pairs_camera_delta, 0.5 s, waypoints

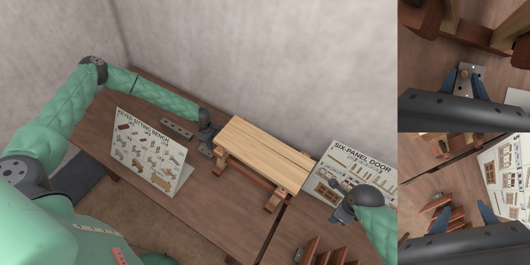R 499 288 897, 10 46 88, 70 -66 27, 63. L 73 65 1323, 29 68 68, -56 69 -46, 35. Base. Camera 1193, -1 -55 -83

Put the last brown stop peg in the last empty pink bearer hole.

R: position x=+0 y=+0 z=+0 rotation rx=+0.5 ry=-0.4 rz=+0.3 | L: position x=+0 y=+0 z=+0 grip=-34 | base forward=+0 left=+0 turn_left=+0.0
